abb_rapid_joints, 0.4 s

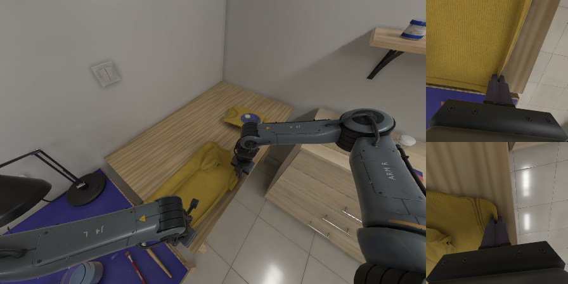R joints 99 54 -118 105 -69 0 27, 455 -327 16, 0 0 -100, -93 -37 0, 4. L joints 101 7 -118 113 -61 0 -55, 350 11 14, 0 0 -100, -93 -37 0, 4. Torso joints 322. Base. Head -30 50. Camera 227 -39 672, 56 -32 -76, -50 -87 0
T_ROB_R: MoveAbsJ [98.9,54.3,-117.9,104.9,-68.8,-0.1,27.3], vmax, fine, tool0;
T_ROB_R: g_MoveTo 4.4;
T_ROB_L: MoveAbsJ [101.2,7.3,-118.0,113.2,-61.3,0.3,-55.0], vmax, fine, tool0;
T_ROB_L: g_MoveTo 3.5;
Set_torso [322.4];
Set_base [0.0,0.0,0.0];
Set_head [-30.0,49.9];

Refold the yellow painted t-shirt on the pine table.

T_ROB_R: MoveAbsJ [99.0,54.7,-117.9,105.4,-69.0,-0.4,27.5], vmax, fine, tool0;
T_ROB_R: g_MoveTo 4.0;
T_ROB_L: MoveAbsJ [101.2,7.1,-117.8,113.6,-61.5,0.3,-54.5], vmax, fine, tool0;
T_ROB_L: g_MoveTo 3.2;
